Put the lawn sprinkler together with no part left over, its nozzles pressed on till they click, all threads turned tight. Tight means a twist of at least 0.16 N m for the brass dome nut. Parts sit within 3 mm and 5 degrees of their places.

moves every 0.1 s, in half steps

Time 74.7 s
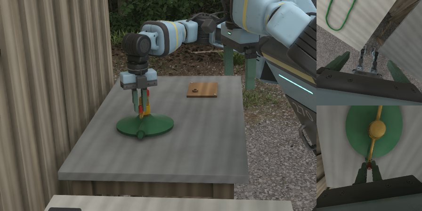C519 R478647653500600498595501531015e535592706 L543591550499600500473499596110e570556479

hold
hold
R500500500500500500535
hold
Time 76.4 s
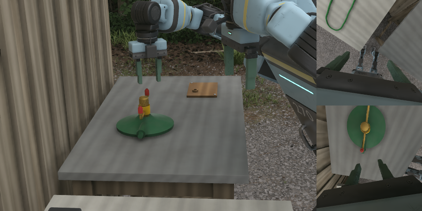C519 R487620649499600497595502530050e537585706 L543591550499600500473499596110e570556479

R508492497
hold
R500502500
hold
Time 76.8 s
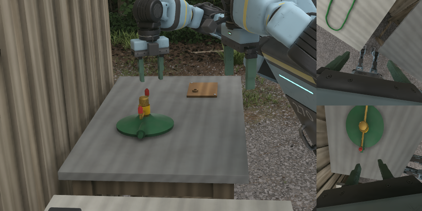C519 R488619649500600497595501531050e537584706 L543591550499600500473499596110e570556479

hold
R500500500
hold
hold
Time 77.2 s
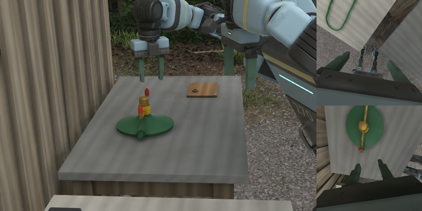C519 R488620649500600497595501531050e537584706 L543591550499600500473499596110e570556479

hold
hold
hold
hold
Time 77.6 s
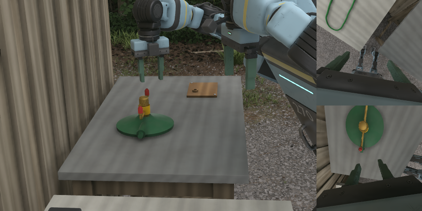C519 R488620649500600497595501531050e537584706 L543591550499600500473499596110e570556479

done
